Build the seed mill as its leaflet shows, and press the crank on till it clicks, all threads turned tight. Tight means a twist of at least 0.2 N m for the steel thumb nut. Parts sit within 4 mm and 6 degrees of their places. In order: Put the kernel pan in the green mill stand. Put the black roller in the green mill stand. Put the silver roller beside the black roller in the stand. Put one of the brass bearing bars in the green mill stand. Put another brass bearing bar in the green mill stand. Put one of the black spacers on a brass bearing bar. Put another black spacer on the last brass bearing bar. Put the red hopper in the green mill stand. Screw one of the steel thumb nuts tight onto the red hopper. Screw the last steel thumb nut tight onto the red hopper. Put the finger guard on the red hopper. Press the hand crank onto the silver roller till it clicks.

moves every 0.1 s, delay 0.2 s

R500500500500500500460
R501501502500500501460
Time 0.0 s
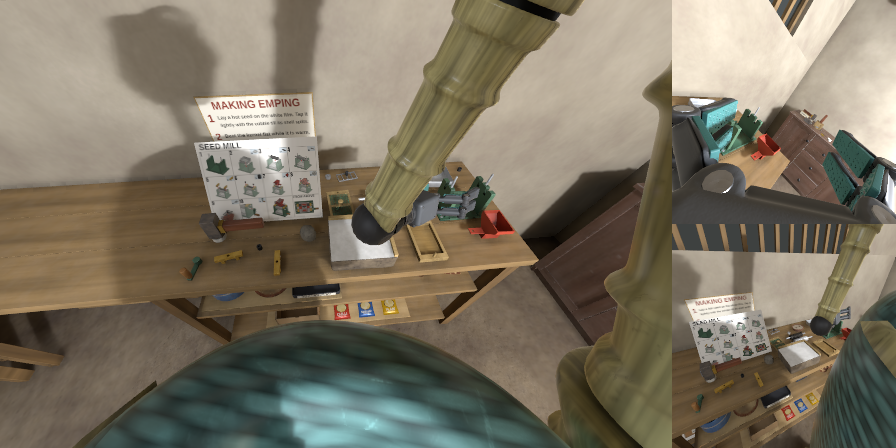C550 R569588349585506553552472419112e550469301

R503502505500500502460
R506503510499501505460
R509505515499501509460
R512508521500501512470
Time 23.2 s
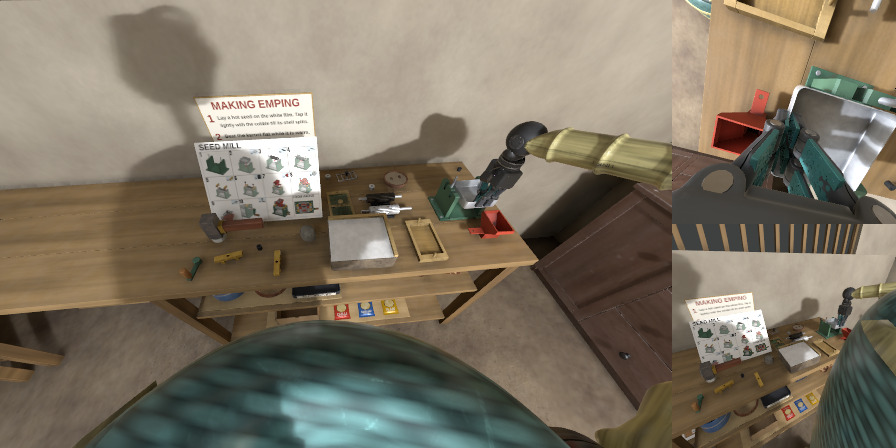C550 R630637388500600498490502599003e672548281

R499508509
R499510504
R499511501
R499511500
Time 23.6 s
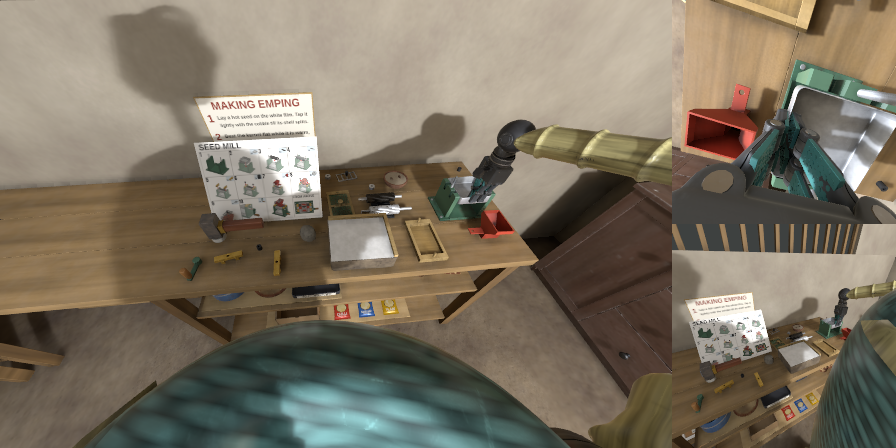C550 R630640396500600499490501599003e668549288

R500511500
R500512500
R499512500
R499511500
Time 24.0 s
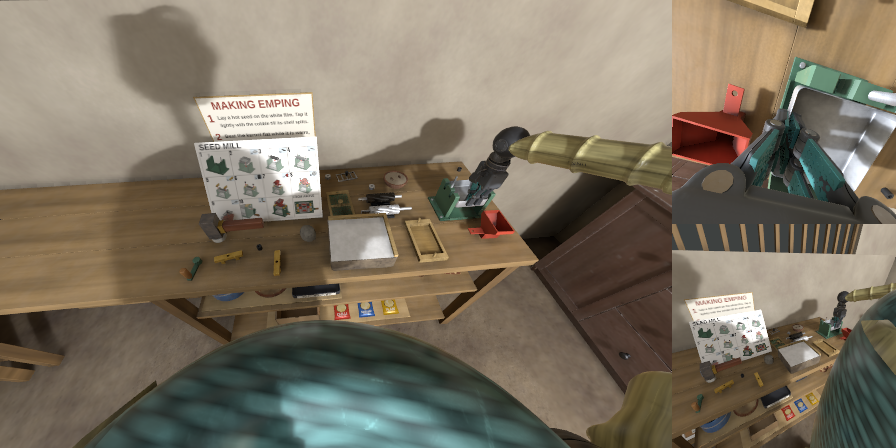C550 R630646396501600499490501599003e668550290

R499511500
R499511500
R500511500
R500511500
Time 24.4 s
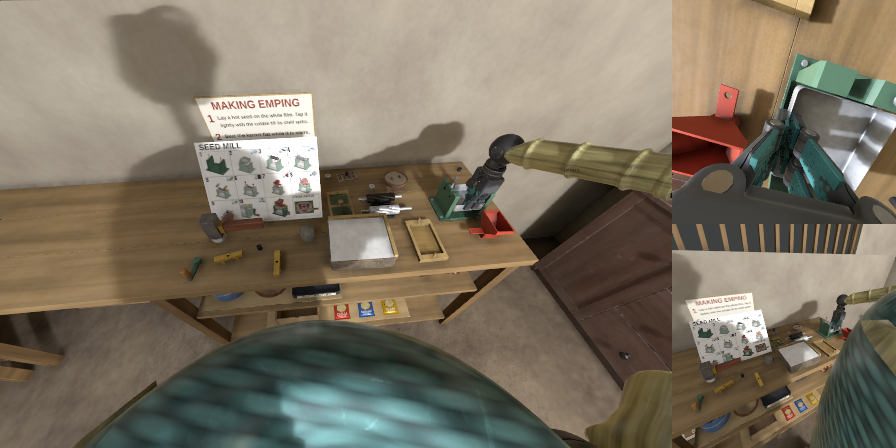C550 R630651396501600499490501599003e668552291

R499511500
R499509500
R499506500
R499504500
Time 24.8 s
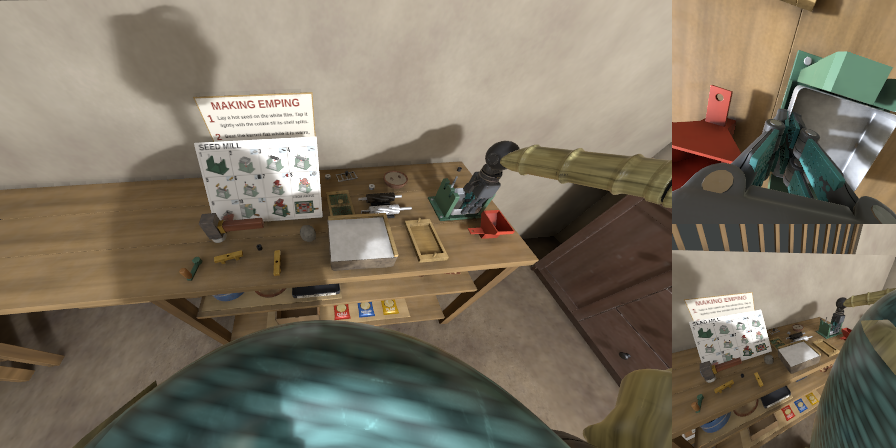C550 R630657396501600499490501599003e667554292

R500502500
R500501500
hold
hold
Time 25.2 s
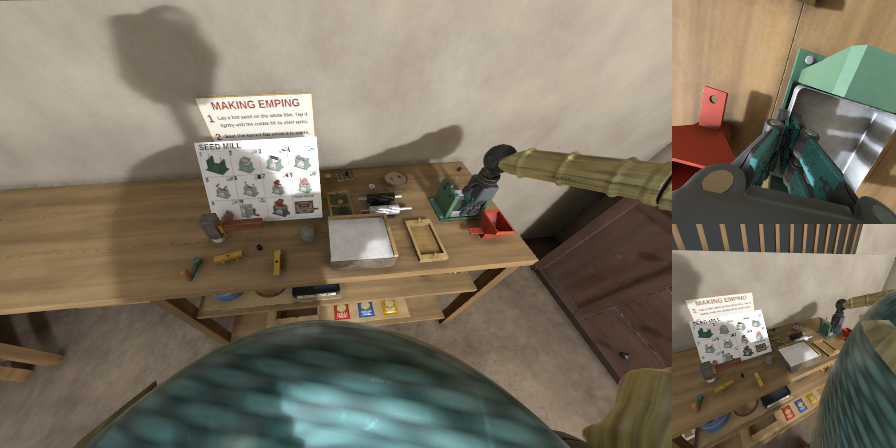C550 R630659396500600499490501599003e667555292

R499500500500501499527
hold
hold
hold
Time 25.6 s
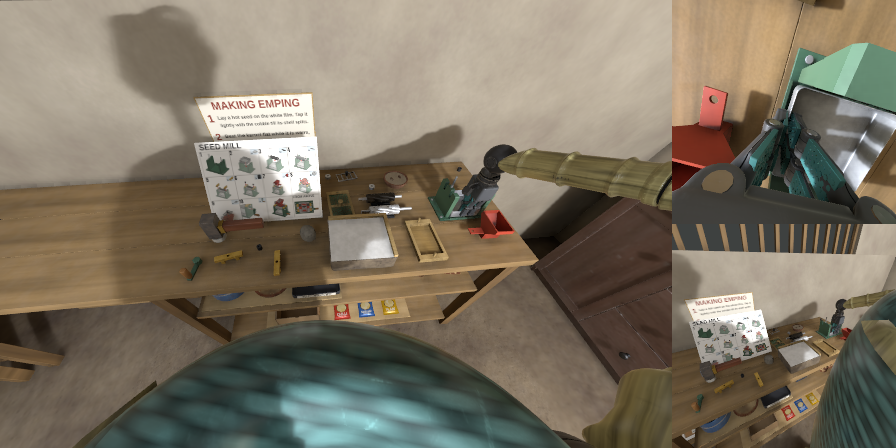C550 R630659396501600499491501600013e667555292

hold
hold
R499497499
R499494499
R500488500
